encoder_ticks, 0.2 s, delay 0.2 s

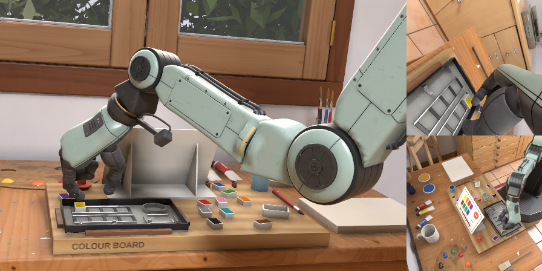R joints -12 23 86 9 -74 -68, 714 143 73, 39 -35 -85, 37 90 -20, 18, tips 19 30 148, 20 82 150, 8 53 90, -14 48 79. Torso joints 648. Base. Camera -205 643 397, 76 -62 -20, -61 -79 9
1913,2306,3030,2148,1212,1271,18,19,30,148,20,82,150,8,53,90,-14,48,79,648,0,0,2048

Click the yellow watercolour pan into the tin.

1912,2302,3008,2149,1236,1268,18,20,29,149,20,82,150,8,52,89,-14,48,80,648,0,0,2048
